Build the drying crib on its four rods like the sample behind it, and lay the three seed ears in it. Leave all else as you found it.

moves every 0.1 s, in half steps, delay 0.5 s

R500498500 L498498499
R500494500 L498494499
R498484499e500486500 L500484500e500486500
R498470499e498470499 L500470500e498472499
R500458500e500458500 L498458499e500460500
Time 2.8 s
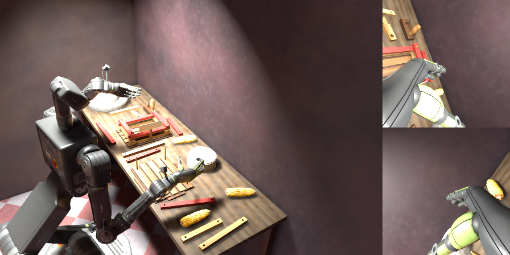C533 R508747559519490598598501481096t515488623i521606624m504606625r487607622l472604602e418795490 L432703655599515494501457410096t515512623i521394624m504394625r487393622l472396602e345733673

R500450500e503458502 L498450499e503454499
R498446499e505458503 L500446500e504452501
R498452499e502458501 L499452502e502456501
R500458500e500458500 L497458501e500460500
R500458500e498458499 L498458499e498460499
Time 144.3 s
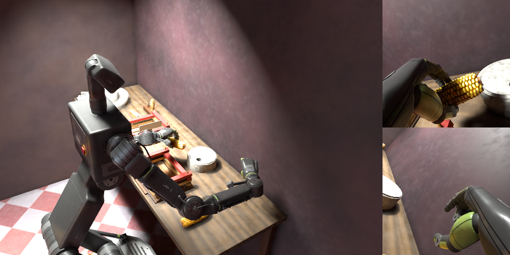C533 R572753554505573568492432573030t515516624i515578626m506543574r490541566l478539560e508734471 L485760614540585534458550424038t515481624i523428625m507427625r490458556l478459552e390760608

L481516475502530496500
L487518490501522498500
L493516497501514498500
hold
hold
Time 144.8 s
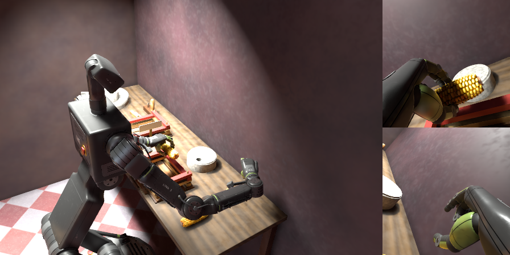C533 R572753553505573568492432573030t515516624i515578626m506543574r490541566l478539560e508734472 L479756590551583522438554443038t515481624i523428625m507427625r490458556l478459552e382760608

hold
L500526496496500505500
L502556490493500510500
L502572492492500512500e499504493
L500574496490500511500e498500499
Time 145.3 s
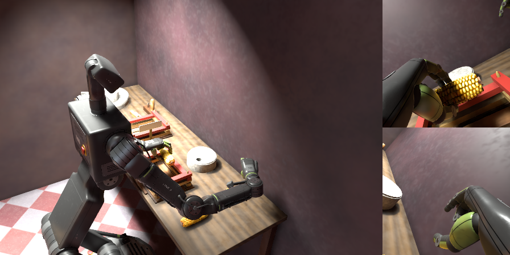C533 R572752554505573568492432573030t515516624i515578626m506543574r490541566l478539560e508734472 L476761586556582514430556455038t515481624i523428625m507427625r490458556l478459552e375755615

L498568499493500510500
L497554501495500506500
L497540501
L497526501499500502500
L498512499
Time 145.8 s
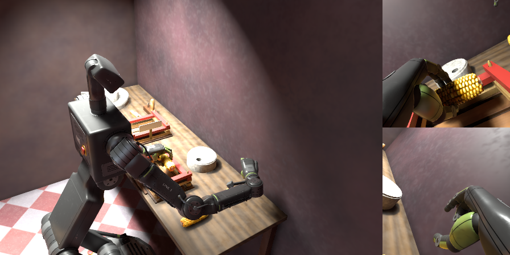C533 R572753554505573568492432573030t515516624i515578626m506543574r490541566l478539560e508734472 L477771584551585511427549453038t515481624i523428625m507427625r490458556l478459552e374756613

hold
hold
hold
Rt500499500i500501500m500500501
Rt500493501i501508501m500501512
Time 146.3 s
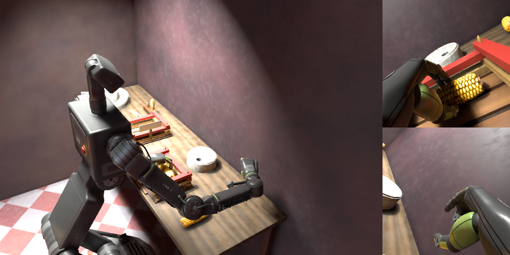C533 R572752554505573568492432573030t515516624i515578626m506543574r490541566l478539560e508734472 L477785584546589507424543451038t515481624i523428625m507427625r490458556l478459552e373756612

Rt500484501i504518501m499510532
Rt500478500i506521500m499538548
Rt500479498i506519498m500560539
Ri505511497m501546520 Lt502486497m499508498r500499499
Rt500494498m502528502
Rm501512499
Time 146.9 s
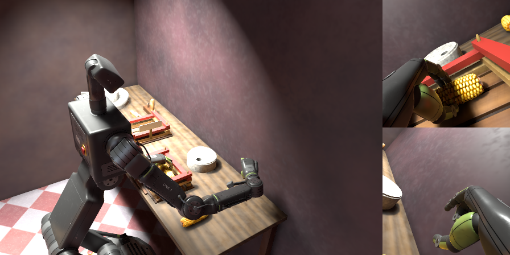C533 R572753554505573568492432573036t515512625i516583627m506543581r490541566l478539560e508734472 L477786584546589507424543451038t515481624i523428625m507427625r490458556l478459552e373756612

hold
Rt500499500
hold
hold
hold
